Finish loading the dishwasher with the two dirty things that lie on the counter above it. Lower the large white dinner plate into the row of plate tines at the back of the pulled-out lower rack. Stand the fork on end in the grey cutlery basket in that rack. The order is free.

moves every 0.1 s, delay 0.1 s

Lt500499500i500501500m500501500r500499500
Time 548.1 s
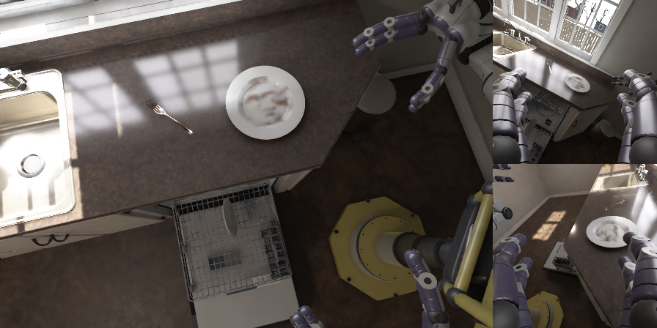C577 R600693359426540447450518584202t529383735i529616735m471616735r471384735e719760427 L553652224455521587580465550202t529617735i529383734m471383734r471617734e541729102

L498503504t500488500i500512500m500512500r500488500
L495507509499500499500i500512500m500512500r500488500
L491513516499501498500t500490500i500511500m500511500r500489500
L489517523499501497500t500494500i500511500m500511500r500489500
L486522530499501496500t500495500i500511500m500511500r500489500
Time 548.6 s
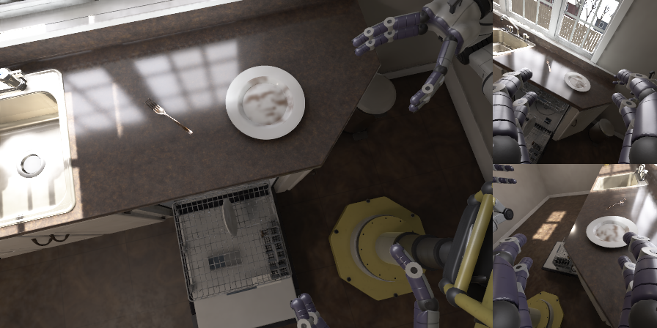C577 R600693359426540447450518584202t529383735i529616735m471616735r471384735e719760427 L550656229456523587579464549180t529603735i529397735m471397735r471603735e541731104

L483527537498501495500t500495500i500511500m500511500r500489500
L481529540498501495500t500493500i500511500m500511500r500489500e495518526
L481529542498501494500t500492500i500511500m500511500r500489500e495518530
L482530545498500493500t500491500i500511500m500511500r500489500e494517532
L482528545498499493500t500491500i500511500m500511500r500489500
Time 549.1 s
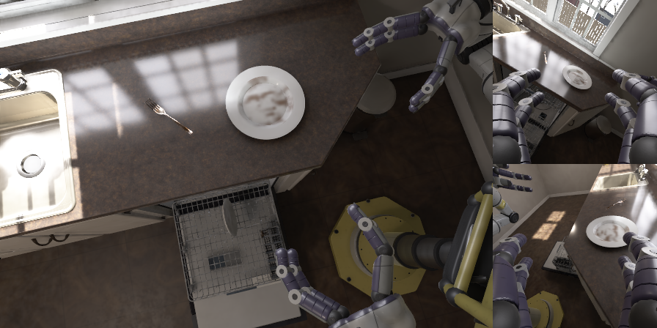C577 R599693359426541447450518584202t529383735i529616735m471616735r471384735e719760427 L541671250461531587576458550151t529592735i529416735m471416735r471584735e538739116

L482527546498499492500t500491500i500512500m500512500r500489500
L483525546498498491500t500491500i500505500m500505500r500495500
L484524547498498491500t500491500i500505500m500505500r500495500
L485523548498498491500t500491500
L485522550498497489500t500502500i500502500m500502500r500498500e497505545
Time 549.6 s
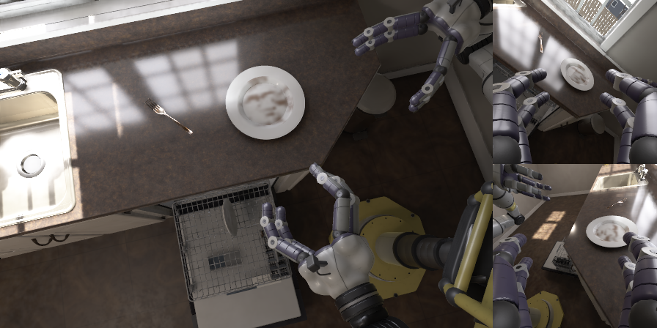C577 R600693359426541447450518584202t529383735i529616735m471616735r471384735e718760427 L532685275465542584567449554124t529577735i529428735m471428735r471573735e535743135

L486520551498496488500t500495499i500513499m500513499r500488499e498503546
L488519551498496488500t500496500i500501500m500501500r500499500e500500547
L489518552498495487500e501499547
L489517552498495487500t500498500e503498548
L491517553498495486500e504496547
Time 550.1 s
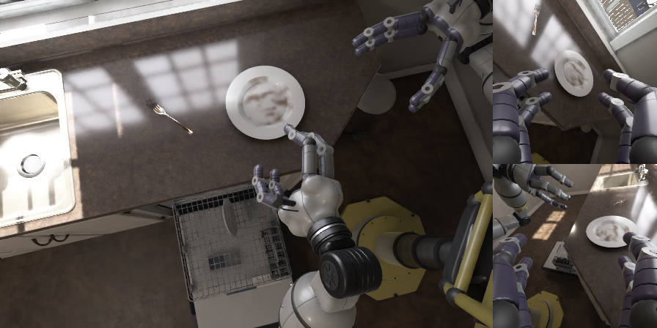C577 R599693359426541447450518584202t529383735i529616735m471616735r471384735e719759427 L524698306473556578547437561115t529571735i529431735m471431735r471570735e534742166

L492516553499495485500e506495546
L492516554499496485500e508495546
L492517554498497485500e510495545
L493519553498498486500e512495544
L494519551499499486500
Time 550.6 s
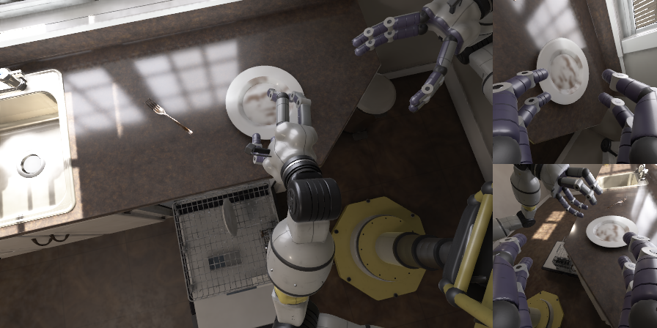C577 R599693359426541447450518584202t529383735i529616735m471616735r471384735e719759427 L521708335488567573524430568114t529570734i529430735m471430735r471570735e539737192

L494521550499500486500
L494521545499501488500
L495518538499501491500
L495514528500501493500
L496511521501501495500
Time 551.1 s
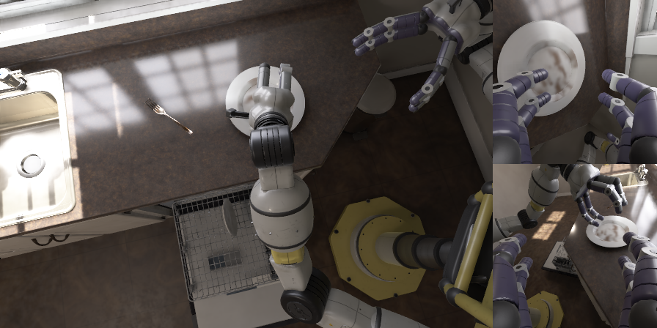C577 R600693359426541447450518584202t529383735i529616735m471616735r471384735e719760427 L519718356506571570511430571115t529570734i529430735m471430735r471570735e544731208

L498507512501500498500
L499503505
hold
hold
hold
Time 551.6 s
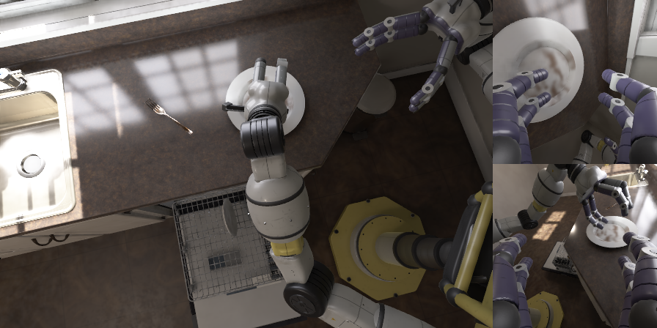C577 R600693359426540447450518584202t529383735i529616735m471616735r471384735e719760427 L518720360509571570509429570115t529570734i529430735m471430735r471570735e546730213

L500501501
L498503501
L497505501
L497506500e502506501
L498505500
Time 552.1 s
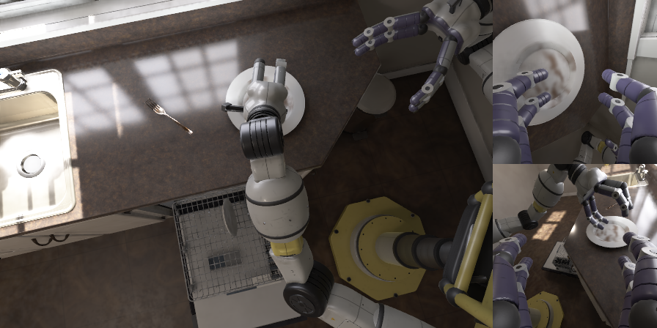C577 R600693359426540447450518584202t529383735i529616735m471616735r471384735e719760427 L518722361509571570509429570115t529570734i529430735m471430735r471570735e546731213

L498505501
L498505501500499500500
L498505501
L498505501
L498505500
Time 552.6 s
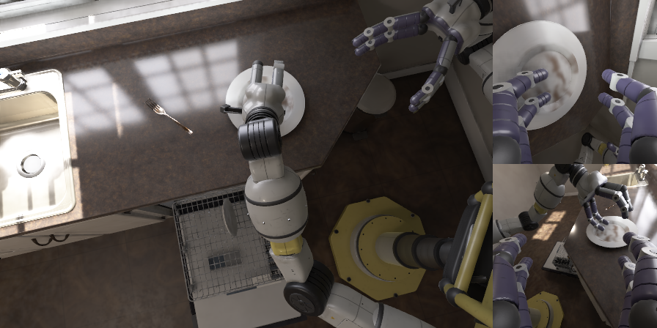C577 R600693359426540447450518584202t529383735i529616735m471616735r471384735e719760427 L516725361508571570508429570115t529570734i529430735m471430735r471570735e547733213

L499506500
L500506500
L500506500
L500505500
L500505500
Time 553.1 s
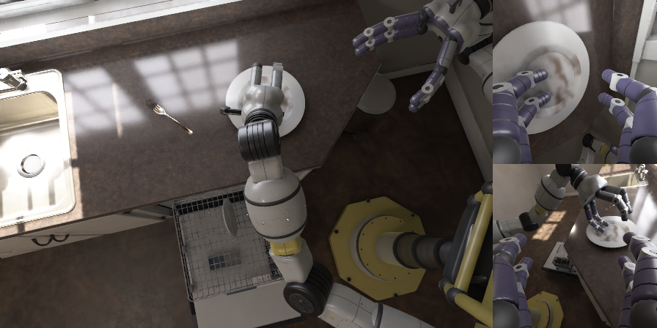C577 R600693359426540447450518584202t529383735i529616735m471616735r471384735e719760427 L516728361508571570508429570115t529570734i529430735m471430735r471570735e547735212

L500506500
L500504499
L500500500
L500499501i500498500
Li500498500m500497500
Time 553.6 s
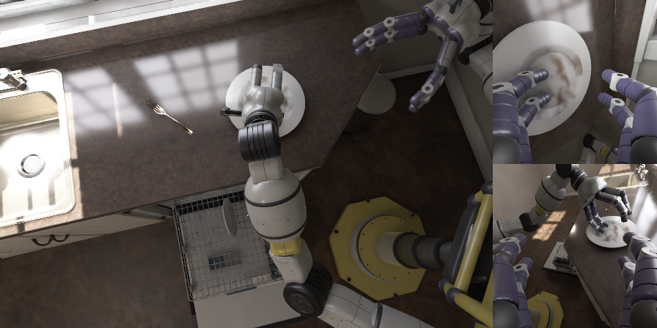C577 R600693359426540447450518584202t529383735i529616735m471616735r471384735e719760427 L516729361508571570508429570114t529570734i529431735m471431735r471570735e547736212

Lm500499500
hold
Lm500499500
L500500496
L500500486
L499500474
L499501466
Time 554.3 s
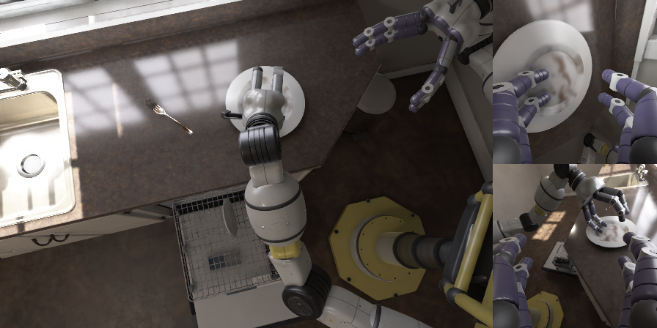C577 R600693360425540447450518584202t529383735i529616735m471616735r471384735e719760427 L517729357508571570508429570113t529570734i529432735m471430735r471570735e546737210

L499502463
L499502462i500497500e494516474
L500502462e495515475
L500502462m500497500e494512473
L499502462i500497500e495512474
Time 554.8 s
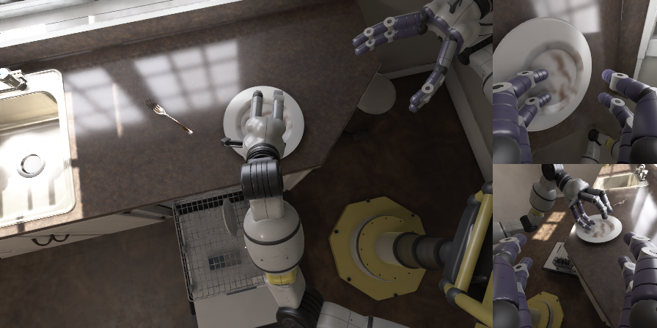C577 R600693359425540447449518584202t529383735i529616735m471616735r471384735e719760427 L516728335507570571508429570114t529570734i529431735m471432735r471570735e541747192

L499502461m500496500
L500502463
L500502466i500497499
L499502471m500495499
L500502478
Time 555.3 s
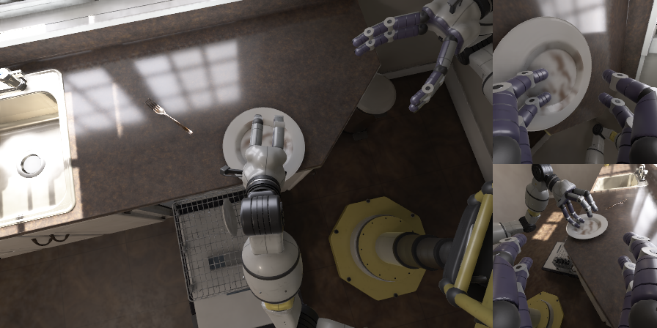C577 R600693359425540447449518584202t529383735i529616735m471616735r471384735e719760427 L516728318507570571508429570114t529570734i529430734m471431735r471570735e539751180

L500503484i500497500
L500502492
hold
Li500497500
Lm500496500
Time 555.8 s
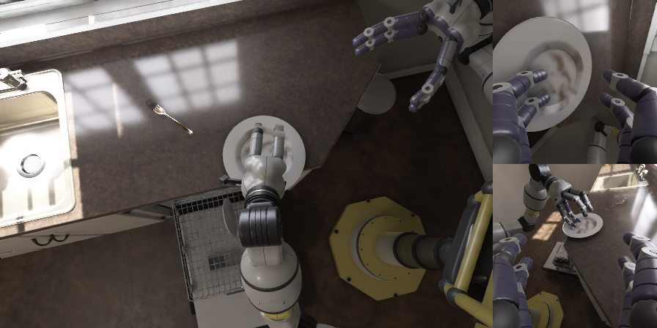C577 R600693359426540447450518584202t529383735i529616735m471616735r471384735e719760427 L516729313508571570508429570115t529570734i529429734m471430734r471570735e539752175

L500502499
L500502497
L501502495
L501502493
L501502494
Lm500496500
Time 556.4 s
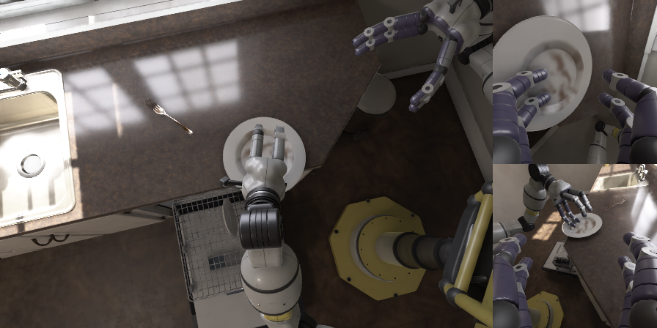C577 R600693359426540447450518584202t529383735i529616735m471616735r471384735e719760427 L517729311508571570508430570116t529570734i529429734m471430734r471570735e539752174

Li500498500
hold
hold
L499495497t500492500i500508500m500507500r500492500e501501501
L499488492501500500500t500488500i500512500m500512500r500488500
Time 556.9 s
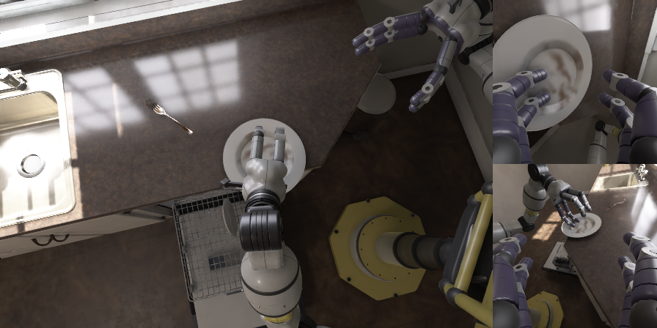C577 R600693359426540447450518584202t529383735i529616735m471616735r471384735e719760427 L517729310508571570508430571115t529570734i529429734m471430734r471570735e539752173

L499485482503500500500t500488500i500512500m500512500r500488500
L497487471506499500500t500488500i500512500m500512500r500488500
L495494459509499499500t500488500i500512500m500512500r500488500e505526463
L495501451511499498500t500488500i500512500m500512500r500488500e511536454
L494505448512498498500t500488500i500512500m500512500r500488500e517541450
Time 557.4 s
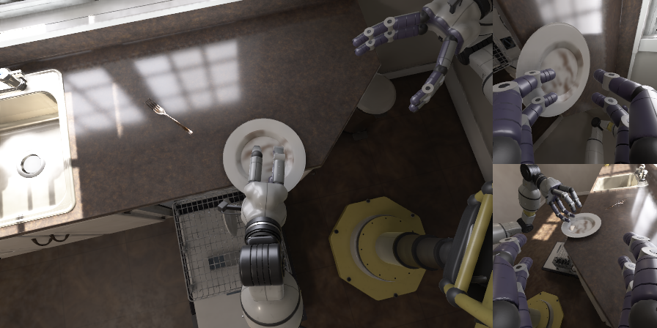C577 R600693360425540447450518584202t529383735i529616735m471616735r471384735e719760427 L515723296506563577507423563076t529549735i529448734m471449735r471551735e539757163

L494507447513498498500t500488500i500512500m500512500r500487500e522542450
L496513452513499498500t500488500i500512500m500512500r500487500e528545453
L497520460514499498500t500488500i500512500m500512500r500487500e534547457
L500526473514499498500t500488500i500512500m500512500r500487500e538543455
L503532483514498498500t500495500i500512500m500512500r500494500e541537449
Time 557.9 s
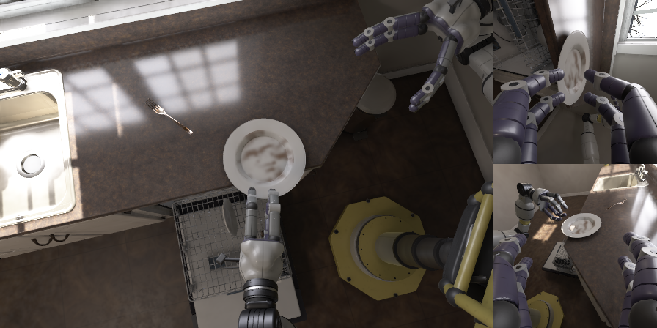C577 R600693360425540447450518584202t529383735i529616735m471616735r471384735e719760427 L513728271504542591503409542037t529530735i529467734m471467735r471531735e552781137

L504533491514498499500t500495500i500505500m500505500r500494500e540532454
L504533498513498499500i500505500m500505500e540534471
L503526508510498499500t500497499i500503499m500504499r500494498e531529493
L502515518506499499500t500499500i500501500m500501500r500498500e516519510
L501506526i500501500m500501500e502508519
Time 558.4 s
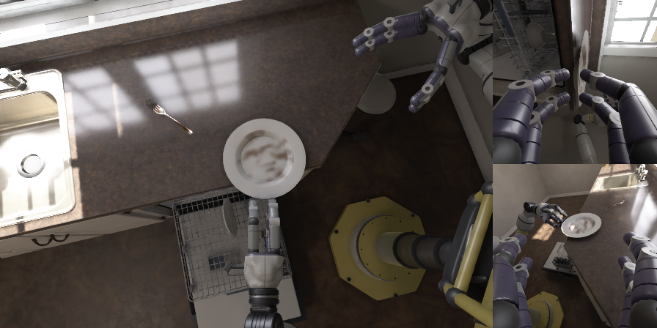C577 R599693359425540447450518584202t529383735i529616735m471616735r471384735e719760427 L514742271500521598500402521020t529522734i529477734m471477734r471522734e572799119

L500503529
L500501526
L500500520500499500500
L500501512
hold
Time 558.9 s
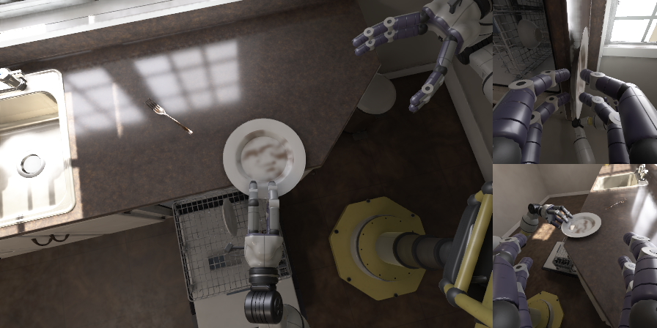C577 R599693359426540447450518584202t529383735i529616735m471616735r471384735e719760427 L515743284501520598500402520020t529522735i529477734m471478734r471522735e571801129

hold
Lt500498500i500502500m500502500r500497500
Lt500495500i500504500m500505500r500494500
Lt500495500i500504500
Lt500495500i500505500m500505500r500494499
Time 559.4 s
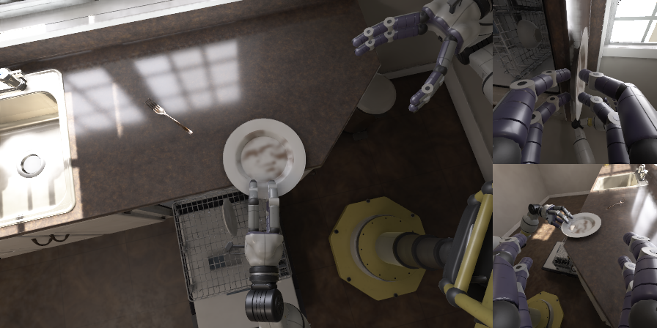C577 R600693359426540447450518584202t529383735i529616735m471616735r471384735e719760427 L515743284500520598500402520014t529519735i529480734m471481734r471519735e571801130

Lt500495500i500505500m500505500r500494499
Lt500500499i500505500m500505500r500494500
Lt500501500i500505500m500505500r500501500
Li500505500m500505500r500501500
Li500505500r500501499
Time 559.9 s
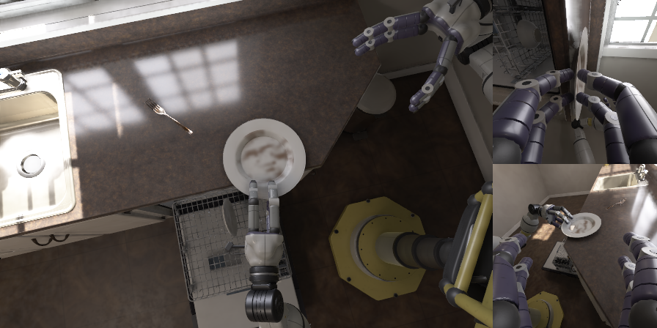C577 R600693359426540447450518584202t529383735i529616735m471616735r471384735e719760427 L515743284500520598500402520004t529517735i529487734m471487735r471516735e571801130

Lt500494498i500507497m500508496r500489496
Lt500485494i500518491m500520490r500476490
Lt500477489i500528484m500531483r500465483
L500500500i500529483m500532482r500465482
Li500529484m500533482
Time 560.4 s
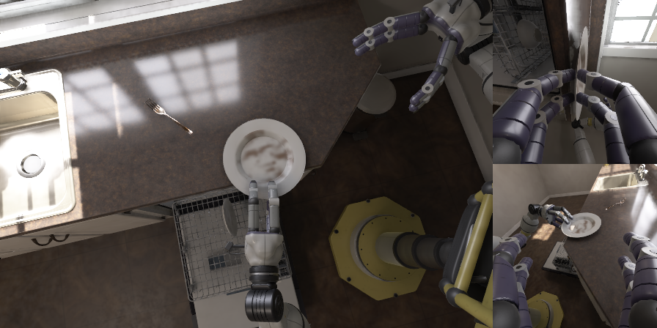C577 R600693359426540447450518584202t529383735i529616735m471616735r471384735e719760427 L515743284500520598500402520000t529514734i529492733m471489734r471513734e571801130

hold
hold
L500496499
L500491497502500500500
L500484494503500501500
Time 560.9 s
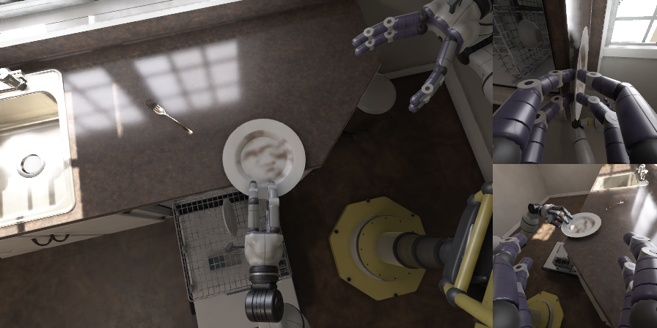C577 R599693359426540447450518584202t529383735i529616735m471616735r471384735e719760427 L515742284500521598500402521000t529514734i529492733m471489734r471513734e570800130

L499479490503500502500
L497475482503501503500
L496474474503501504500
L494474465501501506500e496490482
L493476459499502508500e495487477
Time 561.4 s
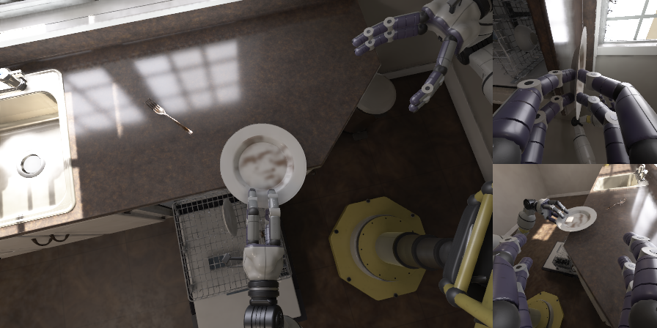C577 R599693359426540447449518584202t529383735i529616735m471616735r471384735e719760427 L513731275500520598505402520000t529514734i529492733m471489734r471513734e567796126

L490481454498502510500e495484472
L487485450497502511500e497483469
L485489448496503512500e499483468
L483493448495503513500e501483468
L482500450495503514500e503485470
